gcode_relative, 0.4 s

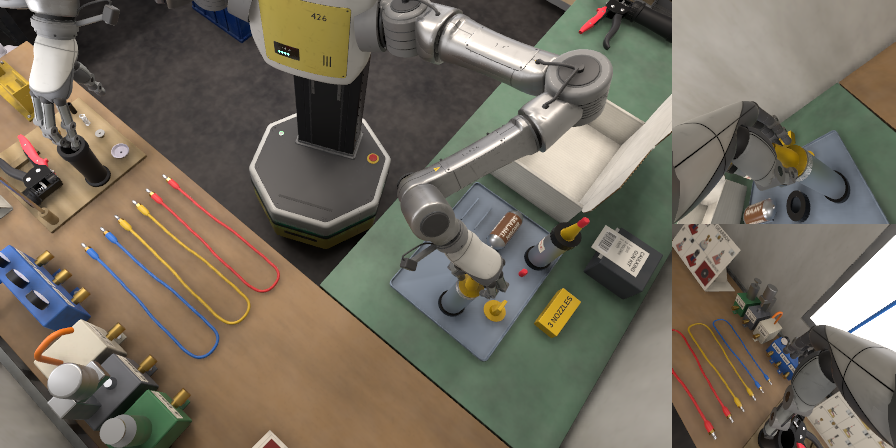R 542 -280 358, 0 0 -100, 100 0 0, 104, tips 9 -10 133, 25 112 135, 7 113 135, -11 113 131. L 572 509 181, -7 21 -98, -25 -95 -18, 36, tips 14 -24 134, 25 -76 135, 7 -76 135, -11 -43 71. Base. Camera 914 295 1057, -40 -9 -91, -29 96 3

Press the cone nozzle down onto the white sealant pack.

T2 G91 G1 X0.3 Y-0.3 Z0.0 A0.0 B0.0 C0.0 S21.8
T2 M100 (thumb) 0.8 -4.9 0.0
T2 M100 (index) 0.0 6.5 0.0
T2 M100 (middle) 0.0 6.5 0.0
